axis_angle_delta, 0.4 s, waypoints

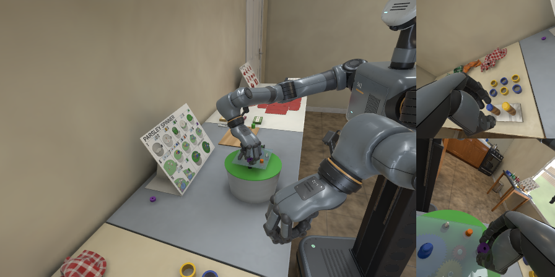R 535 98 178, 1 -1 -100, -67 74 -1, 16, tips 16 30 123, 25 63 125, 6 63 125, -14 43 56. L 475 519 289, -1 -1 -100, -97 -25 1, 23, tips 16 -27 124, 25 -67 125, 6 -67 125, -13 -40 66. Base. Camera 564 835 662, 15 -87 -47, -99 -13 -7

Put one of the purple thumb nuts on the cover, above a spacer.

right position: 0.0 0.0 -0.5; gripper: 0.2; thumb: 0.2 1.9 -0.6; index: -0.1 -0.9 -0.3; middle: 0.0 -1.0 -0.4; ring: 0.0 0.0 0.0
left position: 0.0 0.0 0.0; thumb: 0.0 0.0 0.0; index: 0.0 0.0 0.0; middle: 0.0 0.0 0.0; ring: 0.0 0.0 -0.1
base: 0.0 0.0 0.0
